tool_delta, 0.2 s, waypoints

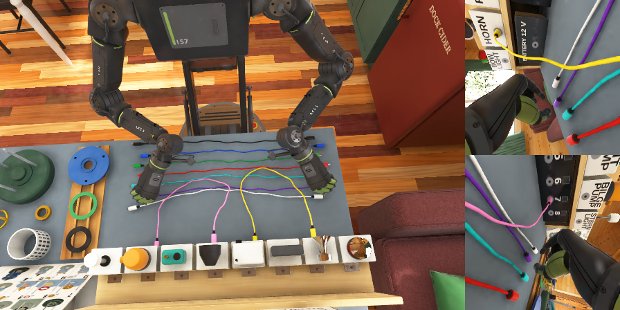R -355 946 239, -73 68 -8, 5 -6 -100, 12, tips 15 28 124, 15 66 126, 7 43 74, -10 40 66, -21 39 59. L 275 944 269, 73 68 -1, -5 6 100, 12, tips 15 -27 124, 15 -66 125, 6 -43 74, -10 -40 66, -21 -39 60. Base. Camera 988, -4 93 37, 100 4 0

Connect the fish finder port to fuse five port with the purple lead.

R514500510500500500501t500500500i500500500m500500499r500500500l500500500 L512501511501500500501t500500500i500500500m500500500r500500500l500500500 B500500500
